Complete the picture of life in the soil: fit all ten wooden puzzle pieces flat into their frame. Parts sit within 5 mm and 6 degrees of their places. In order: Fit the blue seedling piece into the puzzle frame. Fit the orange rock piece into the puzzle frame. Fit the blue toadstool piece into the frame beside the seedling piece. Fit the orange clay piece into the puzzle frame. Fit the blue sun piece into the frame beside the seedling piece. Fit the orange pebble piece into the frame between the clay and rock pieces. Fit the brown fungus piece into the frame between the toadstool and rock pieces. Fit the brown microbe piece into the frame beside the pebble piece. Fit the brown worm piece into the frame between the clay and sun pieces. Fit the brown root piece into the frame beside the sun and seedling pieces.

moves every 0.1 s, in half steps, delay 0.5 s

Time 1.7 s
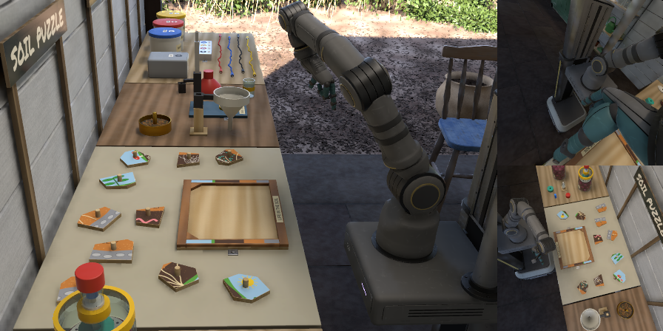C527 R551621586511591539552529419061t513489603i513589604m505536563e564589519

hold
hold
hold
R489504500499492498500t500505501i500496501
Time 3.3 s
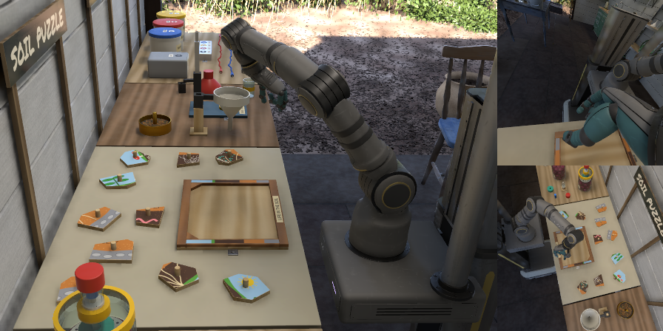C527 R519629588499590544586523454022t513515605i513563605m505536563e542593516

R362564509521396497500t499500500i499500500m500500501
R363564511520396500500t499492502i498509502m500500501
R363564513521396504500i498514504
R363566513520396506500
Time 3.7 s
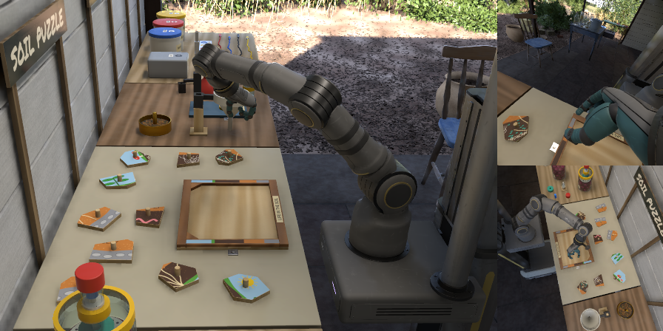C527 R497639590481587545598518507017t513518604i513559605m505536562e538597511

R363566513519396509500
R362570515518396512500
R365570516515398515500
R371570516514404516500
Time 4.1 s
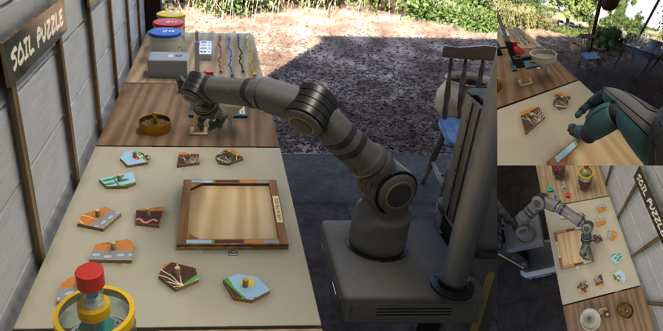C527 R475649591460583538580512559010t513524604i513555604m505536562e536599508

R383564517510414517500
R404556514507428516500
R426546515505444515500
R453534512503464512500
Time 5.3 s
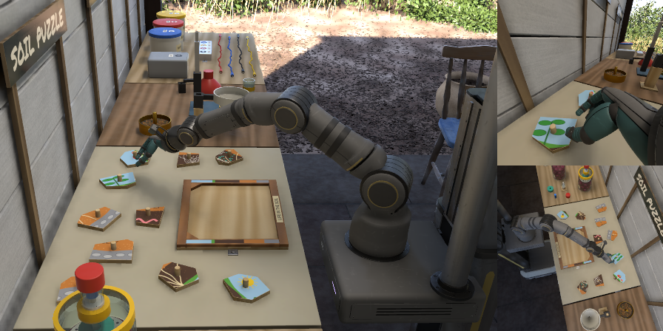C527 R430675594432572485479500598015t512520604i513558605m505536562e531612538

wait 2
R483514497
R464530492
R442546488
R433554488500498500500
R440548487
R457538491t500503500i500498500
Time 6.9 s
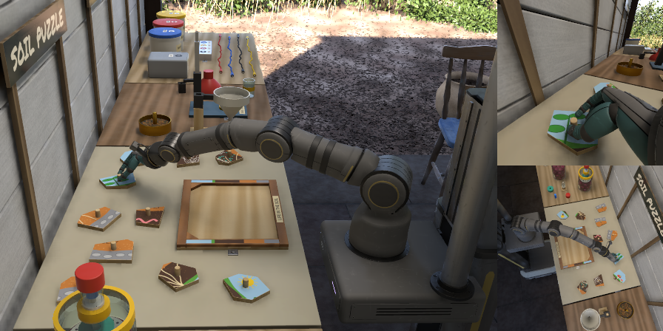C527 R417687591432571484478500597009t513524604i513555605m505536562e523631539

Rt500506497i501493497m500500498
Rt500508497i501492497m500500497
R500498500t501509497
R500488500m500500497
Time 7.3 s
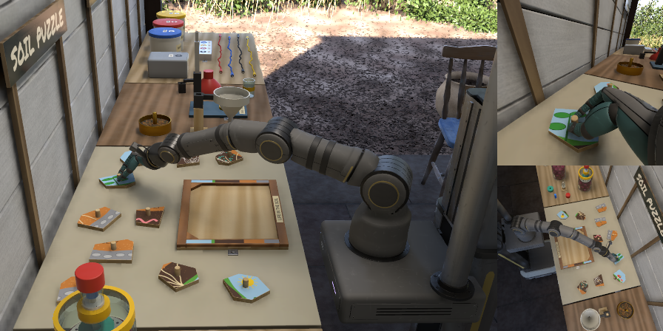C527 R417687591432571484478500597003t513528605i513550606m505536562e523631539

R502476499t501508498
R505458498500498500500m500500497
R515442494500494500500
R537436484499482498500
R561440471499468498500m500500498
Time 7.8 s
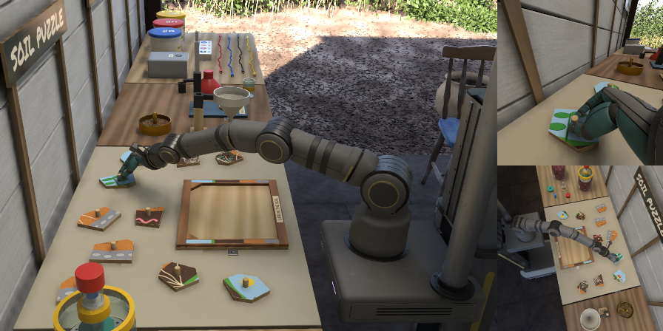C527 R417687591432571484478500597002t513529604i513549605m505537560e523631539

R588452452499454498500
R608462432500440500500
R617470419500432500500m500500498
R624472414501428502500
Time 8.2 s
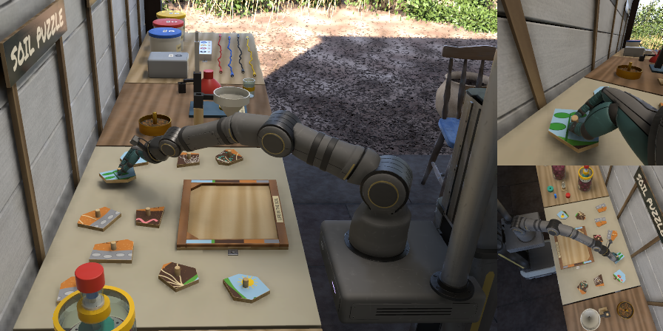C527 R418681591432571483476500597002t513529604i513549605m505537557e524627539

R624474414502426504500
R626476420502426504500m500501499e671552614
R627482422500426504500e660576600
R627486426500428504500e645590580
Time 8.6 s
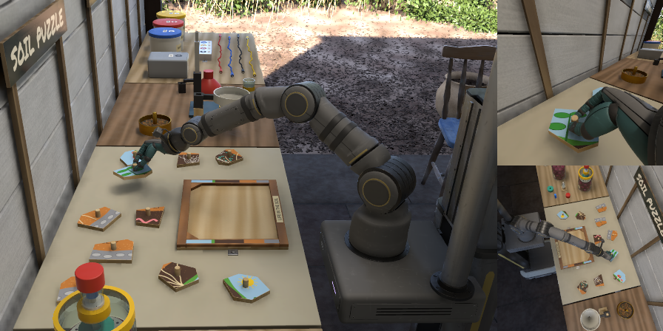C527 R432676584439572468455502589002t513529604i513549605m505537555e537611548

R620494431500432504500e622590558
R609506436500438504500
R588522448499448503500
R567536459498460501500
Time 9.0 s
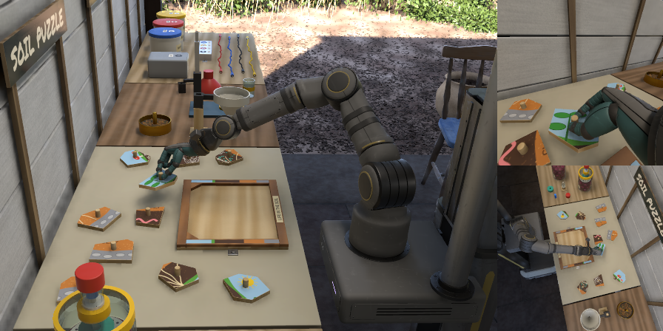C527 R452674570455572447425502566002t513529604i513549605m505537553e562609566

R543542474497474499500
R524540485
R510530493
hold
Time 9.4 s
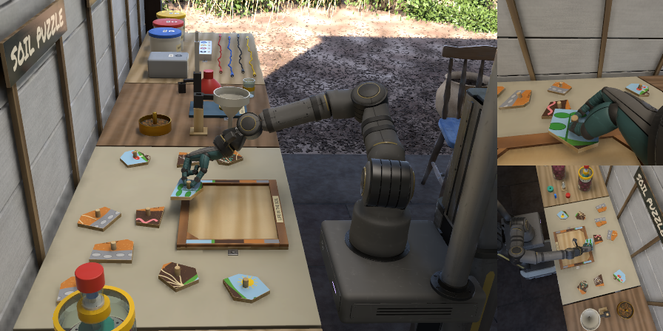C527 R471674559475572436407500537002t513529604i513549605m505538553e582621576

R500510500
hold
hold
hold
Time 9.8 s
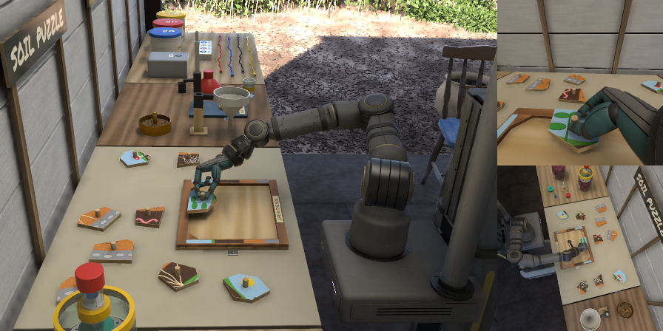C527 R478680555484572432403500523002t513529604i513549605m505538553e588629578

hold
R501500497499498503500
R502502495
R502504495500498504500
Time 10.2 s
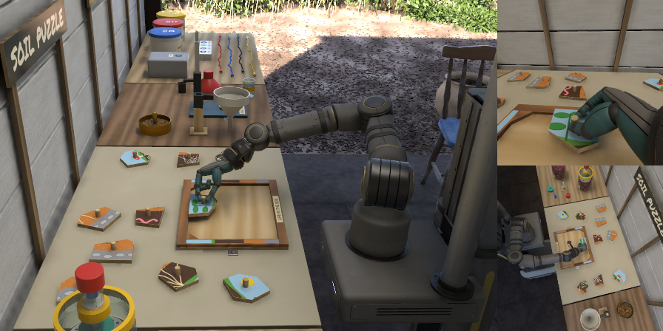C527 R479681555484571432403501523002t513529604i513549605m505538553e588631579

R502504495500498504500
R501508497
R499512498
R499516498
R497516499
R496512500
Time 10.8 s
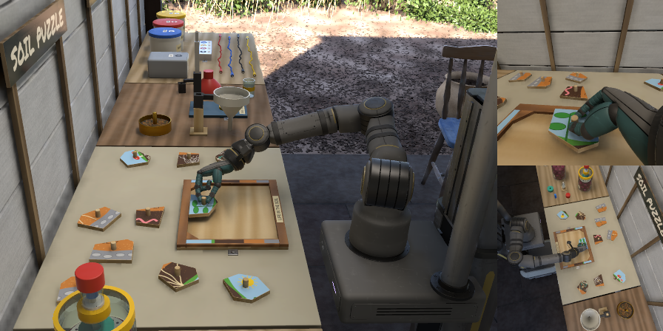C527 R479682554484571431402499522002t513529604i513549605m505538553e588632579

R494508501t501506498i501494498
R496506500t500502500i500498500
Rt500499500i500501500
R497502499t500499500i500501500
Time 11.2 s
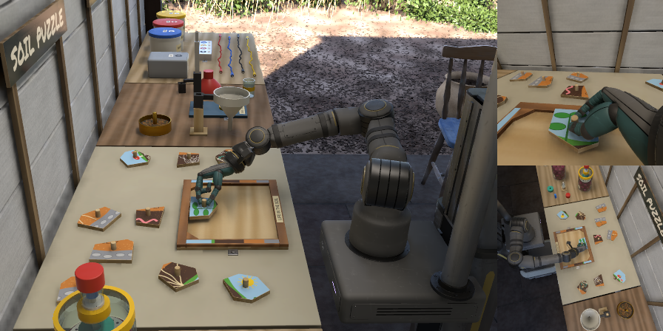C527 R479683554483571431402498521002t513529604i513549605m505538553e589634579

R497502499t500498500i500502500
Rt500498500i500502500
Rt500494500i500506500m500500501
Rt500494500i499507500m500500503
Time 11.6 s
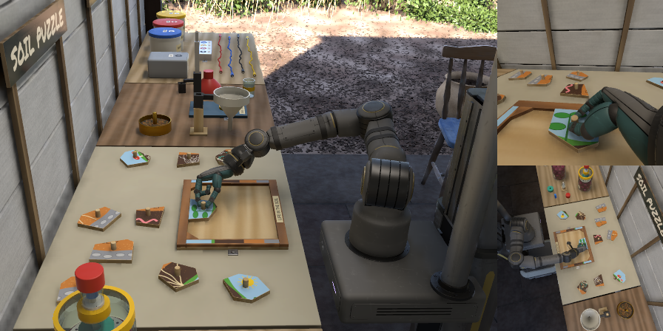C527 R478685554483571431402498521003t513529604i513550606m505538553e588635580

Rm500499506
Ri500503500m500499503
Rm500498504
R500496500m500499503
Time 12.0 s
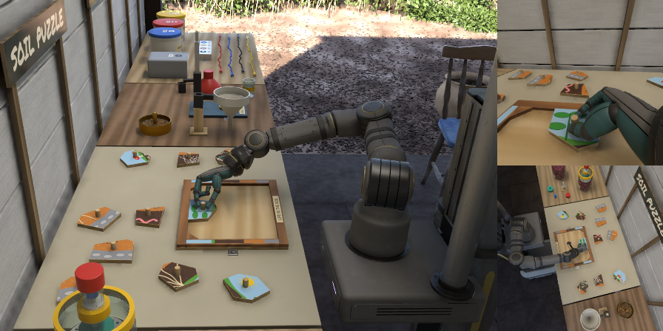C527 R478685554483571431402498521007t513526604i513552606m505538553e588635580

R499486498m500499503
R496472495500502500500m500500502
R488456483500508500500
R476448465502516499500m500501501
R456450434501526497500
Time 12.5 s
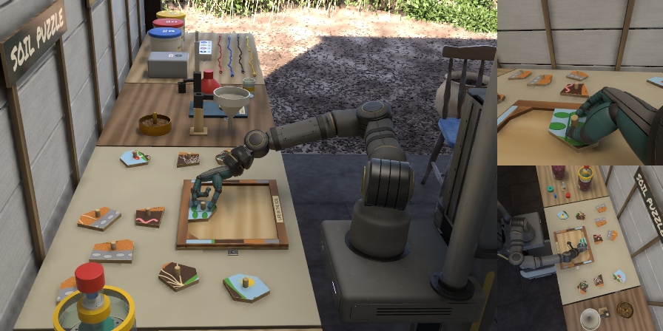C527 R478685554483571431402498521014t512521604i513559606m505536558e588635580

R437460408501536497500m500501501
R422474384501542497500
R415486373501546497500
R409490370502546499500
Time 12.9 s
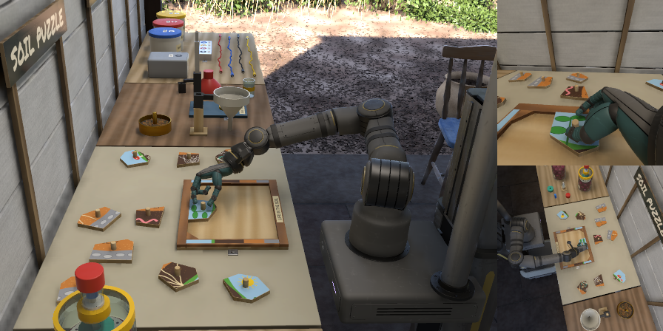C527 R478682553483571431403498523014t512521604i513559606m506535561e588632579

R406488371503544501500e363390305
R405484374503540503500e383434316
R405484376503536503500e402468333
R406492373503530501500
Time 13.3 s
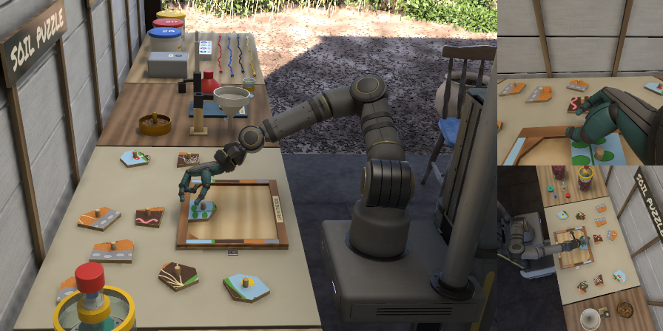C527 R469676541473572435407500538015t512521604i513559606m506536562e578613572

R407500370503526501500
R411504373502520499500
R419510381502516499500
R433514398502512499500
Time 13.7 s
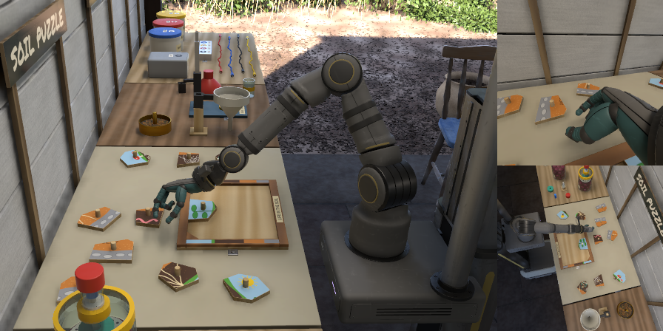C527 R455675521461572443418501558015t512521604i513559606m506537562e555593545

R447518421
R466520447
R480520470
hold
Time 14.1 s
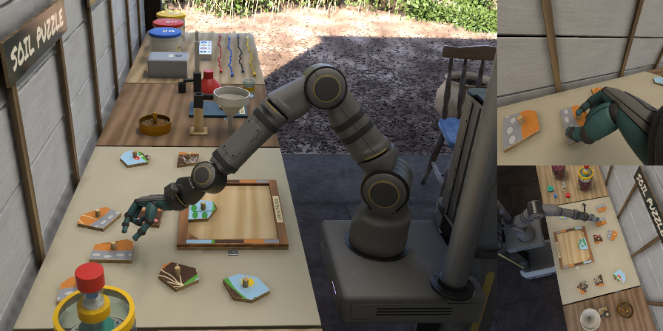C527 R440675502452572450428500569015t512521604i513559606m506537562e542593522

R496508495
hold
hold
hold
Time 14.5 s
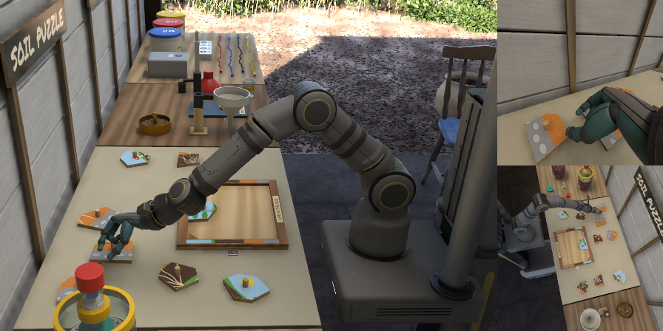C527 R431677489450573453432500573015t512521604i513559606m506537562e535599510

hold
hold
hold
hold
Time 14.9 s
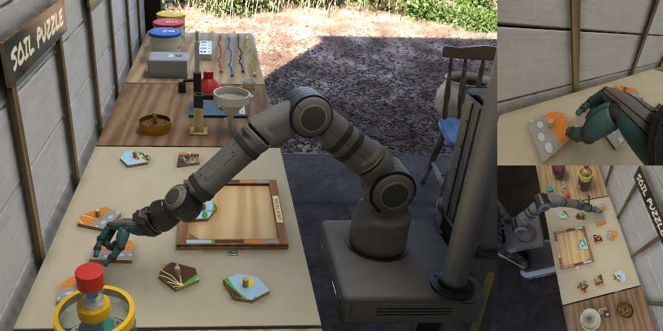C527 R429679487450573453432500573015t512521604i513559606m506537562e534601508

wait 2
R486508489500498500500
R472520475500494500500
R455530463500490500500
R448536457500488500500
R454532461500488500500
R464524468t500503500i500496500
R477516482t500505500i500494500
R488512492i500494500
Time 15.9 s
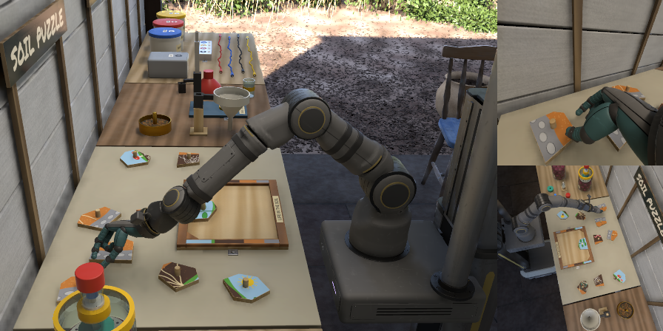C527 R428680485450573453431500572015t512521604i513559606m506537562e533603508

R495508498498498501500t500504500i500493500
Rt500504500i500493500
Rt500504500i501493500
Rt500504500i501493499
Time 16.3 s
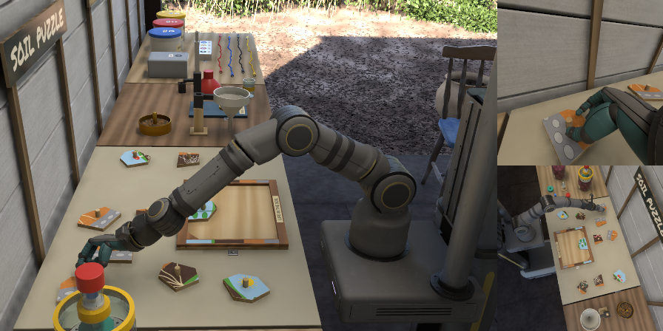C527 R421685479453573450427500568014t512521604i513558606m506537562e527611505

Rt500503499i501495498
Rt500507498i501492497m500500498
Rt501509497i502491497m500500497
Rt501510497i502490497
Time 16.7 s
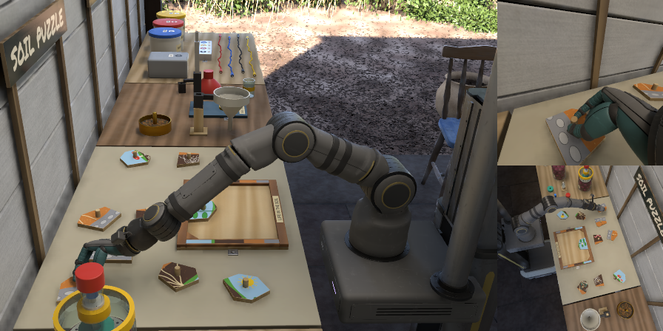C527 R419687478454573449426500567005t513526604i513550606m506537562e526613505

R501496502m500500497
R501488502t501508498
R500474500m500500497
R500456500
R500440500
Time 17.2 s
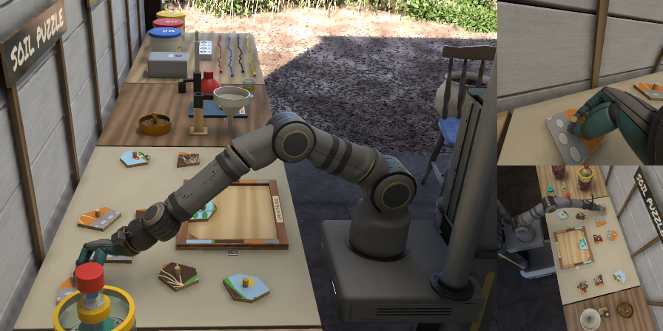C527 R419687478454573449426500567003t513527605i514548606m506537560e526613505

R501436502m500500498
R501442502
R501460502
Rm500501498
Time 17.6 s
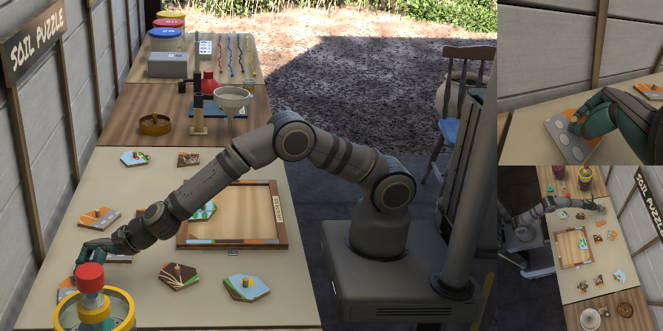C527 R419685478454573449426500567002t513527605i514547606m506537557e526613505

hold
hold
hold
hold
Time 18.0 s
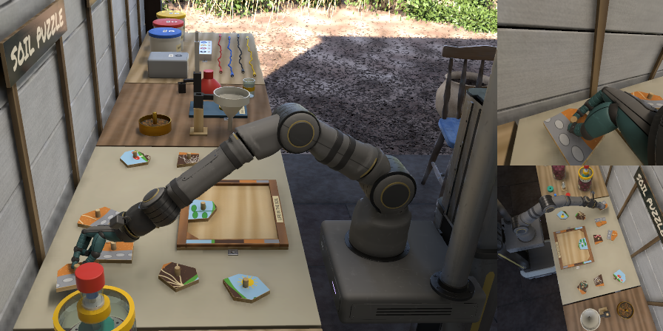C527 R419677478454573449426500567002t513527605i514547606m506537555e528609507

B499497501
Rt502509498 B498489504
B495477509
B493464513
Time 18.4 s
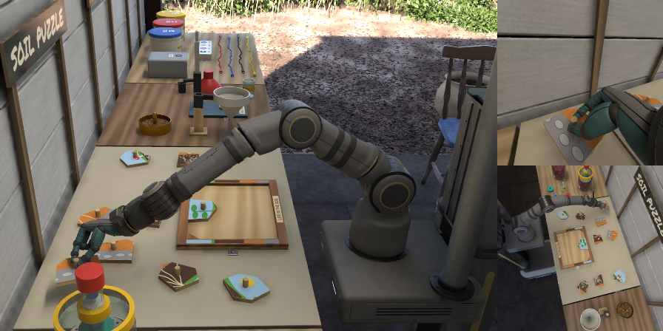C527 R419674478454573449426500567003t513527605i514547606m506538553e529608508

B491454517
B490446520
B488440522
B488436524
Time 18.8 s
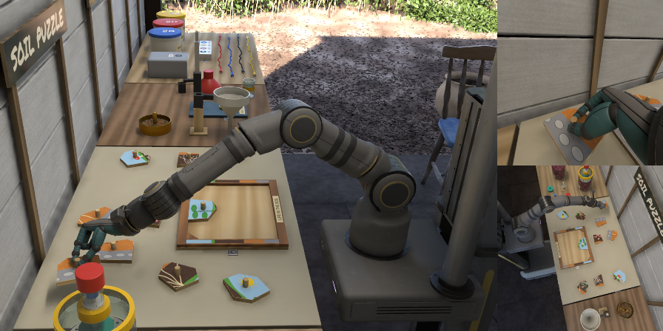C527 R420674479454573449425500567003t513527605i514547606m506538553e529608509

B488435524
B488436524
B489441522
B490448520
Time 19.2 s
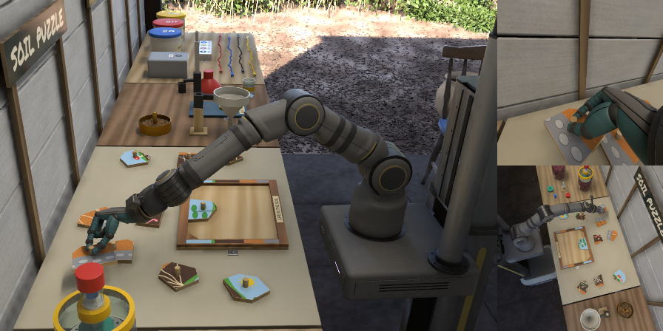C527 R425674491457573446422500563003t513527605i514547606m506538553e532608524

B492457516
Rt503509497i501491497 B494467512
B496479508
B498491504
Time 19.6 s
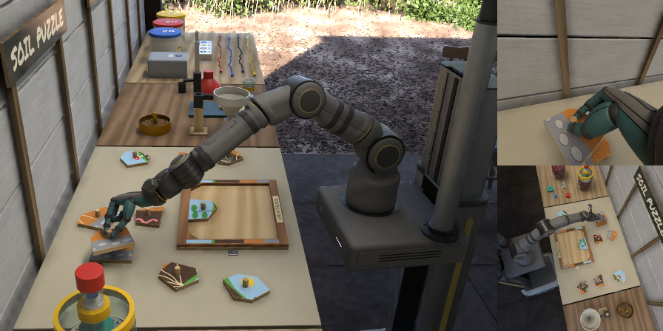C527 R431674506461573443418500557003t513527605i514547606m506538553e535608547

hold
hold
hold
hold
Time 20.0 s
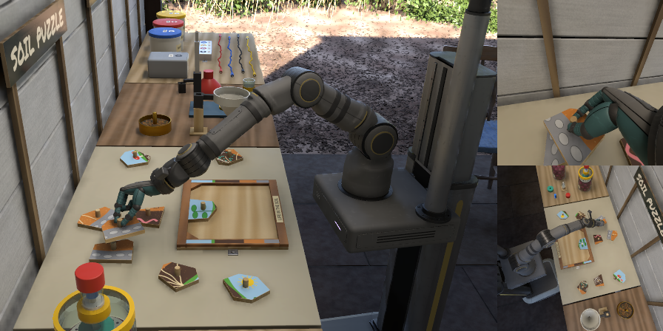C527 R434674516464572442415500553003t514527605i514547606m506538553e536608563

R508498508500496500500
R516498515500492500500
R531496527500486500500
R545498542500480500500
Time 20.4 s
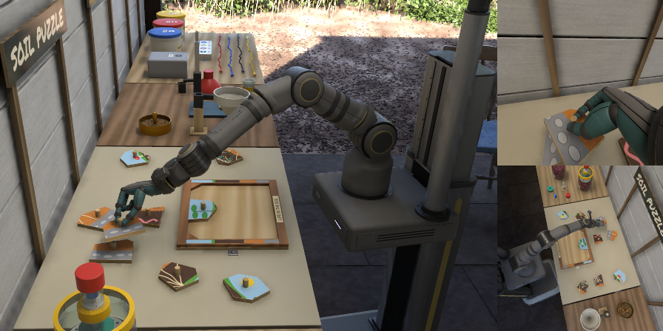C527 R434674516464573442415500553003t515527605i514547606m506538553e537608565

R563500557500474498500
R578500567500468498500
R593498576500460498500t500509498
R605492586500452500500
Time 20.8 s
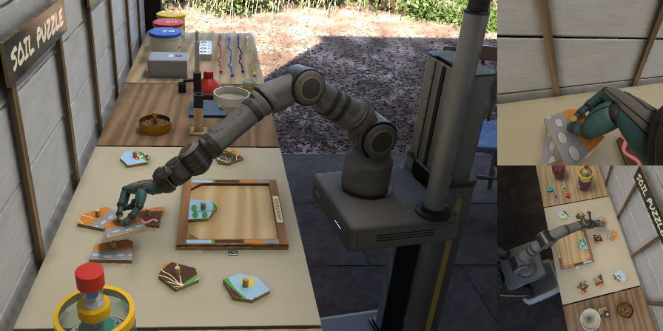C527 R435674517465573441414500551003t515527605i514547606m506538553e537607565

R617486593500446500500
R625484599499442502500
R630482604499440502500
R631480606499440502500
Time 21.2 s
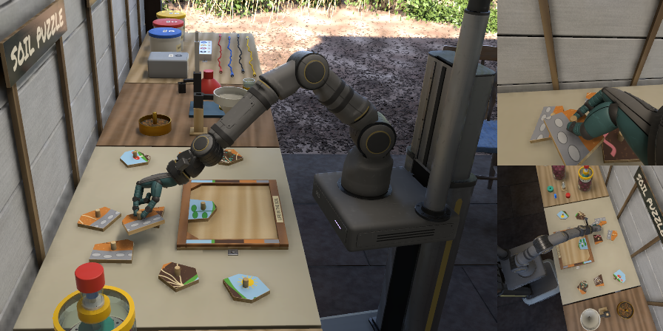C527 R445674526474573437408501539003t515527605i514547606m506538553e540600575

R631482608499440502500
R631484608499438502500
R631488608499438502500
R631490608498438500500
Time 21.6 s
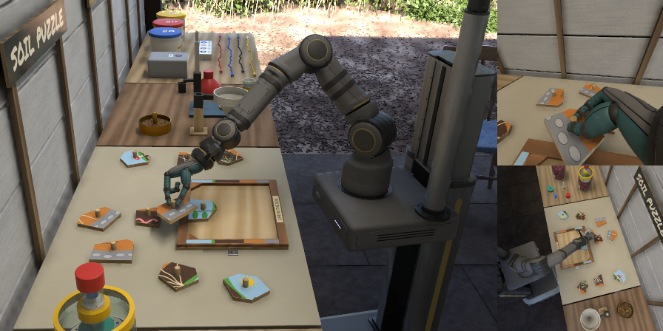C527 R464674540492573432401502513003t514527605i514548606m506538553e547598603

R628494603498442500500
R620500596498446500500
R597516579498454500500
R569538557498466500500
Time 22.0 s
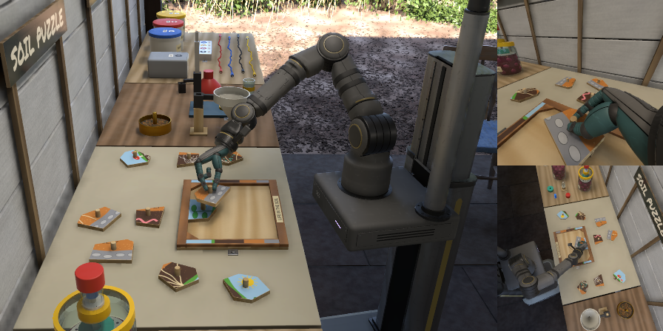C527 R485672556513573433402501482003t514527605i514548606m506538553e563603626

R541548535498478500500
R521548518
R508536506
R502524501
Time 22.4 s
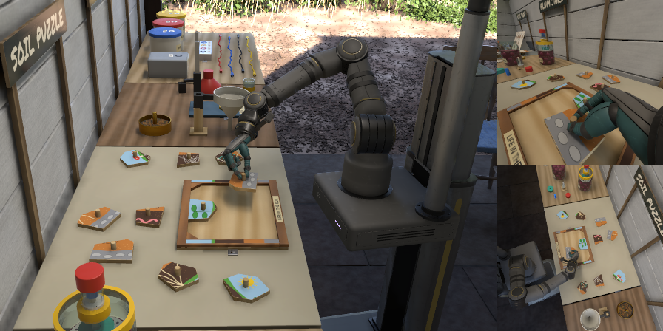C527 R505672572532573440411500454003t514527605i514547606m506538553e579608636

R498514500
R498506500
hold
hold
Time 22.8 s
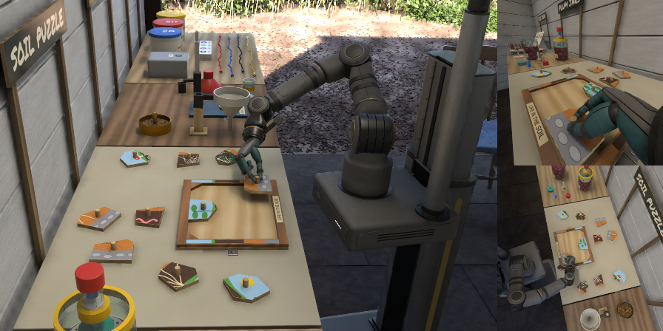C527 R512679578539573443418499443003t514527605i514548606m506538553e583613639

hold
hold
hold
R500500498
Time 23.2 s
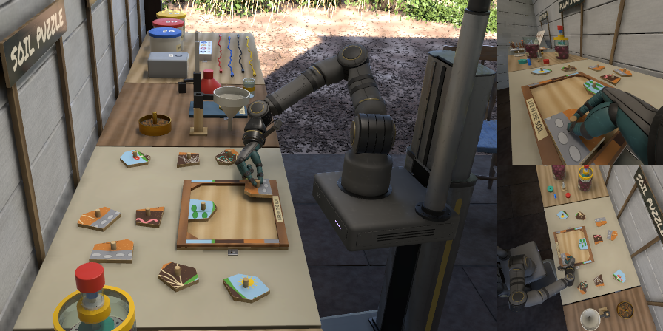C527 R512681578539573443418499443003t514527605i514548606m506538553e582614640

hold
hold
R498500499
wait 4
R498502500502504500500
R496504501502506501500
R496508501
R496512501
R498516500
R500516502
R503512503
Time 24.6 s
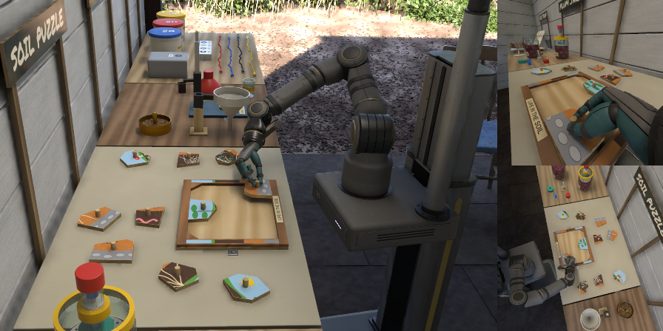C527 R512681578539573443418500443003t514527605i514548606m506538553e582614640

R503510503t501507498i500493498
R503506503t500502499i500498499
Rt500499500i500501500
R500502502t500499500
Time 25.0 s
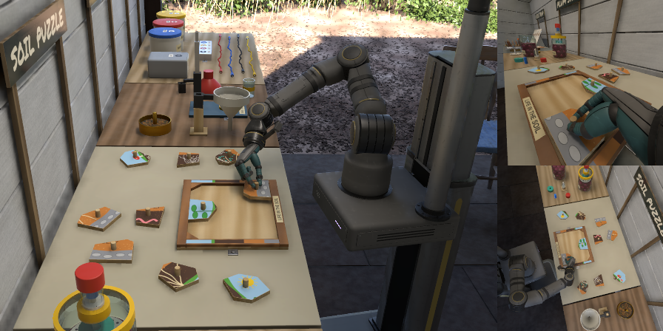C527 R512683578537573443416500445003t514527605i514548606m506538553e582615640

Rt500498500i500502500
Rt500497500i500502500
Rt500495500i500507499m500500501
Rt500493500i500509499m500501503
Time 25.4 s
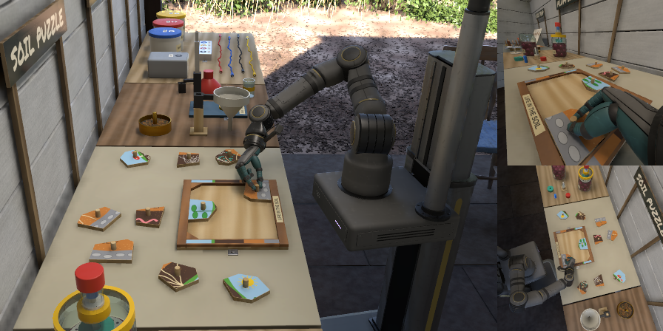C527 R512685578537573443416499445003t514527605i513548606m506538553e582615640

Rt499496500i499508500m500499505
Ri499504500m500500505
R500496498m500500505
R498486500m500499504
R493472504500504500500t500501500m500499503
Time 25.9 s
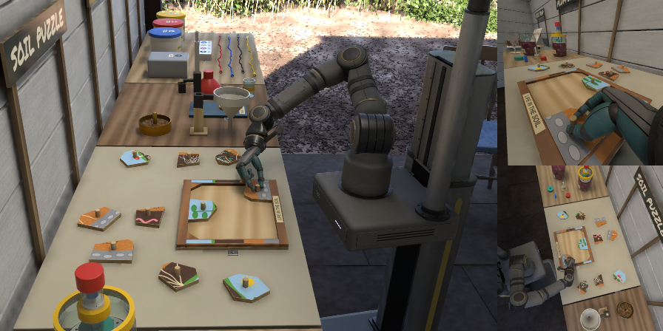C527 R513685579537573443416499445009t513523605i514552606m506538553e582616640

R479456515500512500500
R460448530500522500500
R433452553500536500500
R406462572500550500500
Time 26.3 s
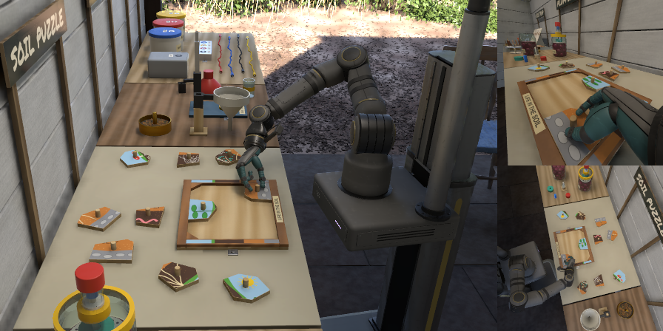C527 R513685579537574443416499445017t513519605i513559606m506538559e582615640

R387474587500562500500
R377482596498568500500
R372488599498572500500
R368494602498574500500
